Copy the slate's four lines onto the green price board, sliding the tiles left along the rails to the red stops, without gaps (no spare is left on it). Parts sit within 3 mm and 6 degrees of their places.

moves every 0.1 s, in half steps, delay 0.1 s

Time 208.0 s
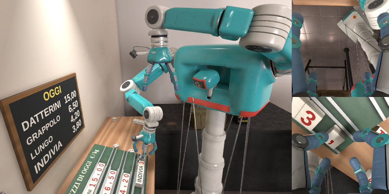C518 R488630432475597505500495600052t500467624i534500623m500532624r467500623e470569493 L507539398501600500432500573126t500573623i573500623m500427623r427500623e568498362

R515482601511432483500i499500500
R512492607511422480500
R511500609509416481500
R510506607506414481500
R509512604504414481500
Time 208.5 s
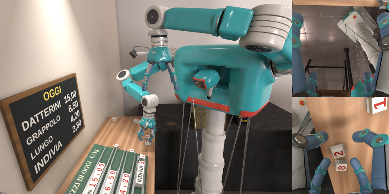C518 R491628460489599501436492576053t500467624i533500623m500533624r467500623e461557516 L507539398501600500432500573126t500573623i573500623m500427623r427500623e568498362

R506518593501424484500
R506520576500440489500
R503520552501462493500
R503518530501482496500
R500512511
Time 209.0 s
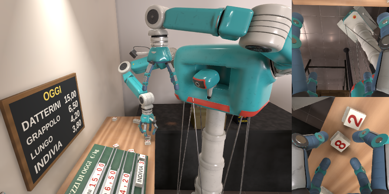C518 R493634480500600500405500531053t500467624i533500623m500533624r467500623e462546536 L507539399501600500432500573126t500573623i573500623m500427623r427500623e568498362

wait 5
R500498500
hold
hold
R499512501499496501500t500508500i493500500m500492500r507500500
R499526501499494501500t500513500i488500500m500487500r512500500
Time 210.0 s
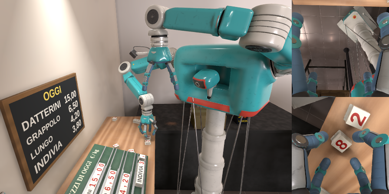C518 R493635481500600500405500531053t500467624i533500623m500533624r467500623e462547537 L507539398501600500432500573126t500573623i573500623m500427623r427500623e568498362

R500528503500494500500t500513499i488500500m500487499r512500500
R500524503t500514499i488500500m500486499r512500500
R501514501t500506500i489500500m500494500r511500500
Ri495500500m500495500r506500500
Ri498500499m500498499
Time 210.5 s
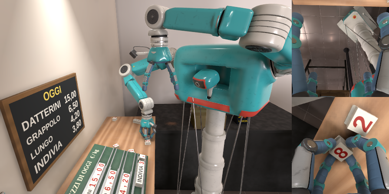C518 R492641481500600500404500527024t500482624i519500624m500520624r481500624e463550536 L507539398501600500432500573126t500573623i573500623m500427623r427500623e568498362

R500500500t500505498i494500497m500492497r505500497
Rt500509496i488500494m500487494r510500494
Rt500511495i485500493m500484493r513500493
hold
Rt500510495m500485493
R501498499
R501488499
R500478497
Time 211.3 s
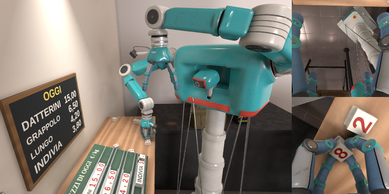C518 R492641481500600500404500527022t500483623i518500623m500519623r483500623e463551536 L507539399501600500432500573126t500573623i573500623m500427623r427500623e568498362

R498470493
R498468487499502501500
R499470480499514501500
R499474477500532503500
R498480473500554506500
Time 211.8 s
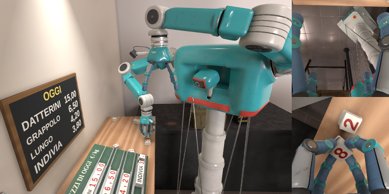C518 R492634477499600499406499534022t500483623i518500623m500519623r483500623e462548535 L507539399501600500432500573126t500573623i573500623m500427623r427500623e568498362

R497484470499572507500e502524480
R499488469496582510500e503530479
R497490468495586512500
R497492468495586512500
R497494468493584510500
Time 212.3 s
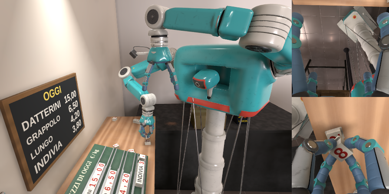C518 R491631469490600500452495587022t500483623i518500623m500519623r483500623e462555530 L507539398501600500432500573126t500573623i573500623m500427623r427500623e568499362

R499496466489584512500
R496498466488586513500
R497498468486586512500
R497500468485584510500
R499500466482582511500
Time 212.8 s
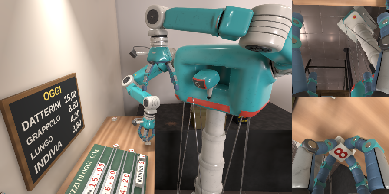C518 R489631458479598501537507593022t500483623i518500623m500519623r483500623e469571523 L507539398501600500432500573126t500573623i573500623m500427623r427500623e568498362

R497502468481584512500e520534470
R497502468481584512500e503510456
R497502468479582513500e491492448
R499504466476582514500e487486447
R499504466475578512500e488484445
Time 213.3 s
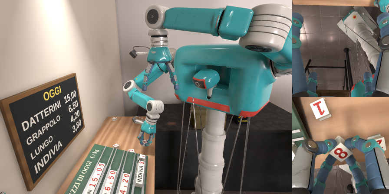C518 R488632450469595502586527544022t500483623i518500623m500519623r483500623e471574514 L507539398501600500432500573126t500573623i573500623m500427623r427500623e568498362

R497504468478568509500e491486451
R496504469482552508500e496490458
R498504473489530503500e502498469
R499502480496512502500e505502480
R501500490
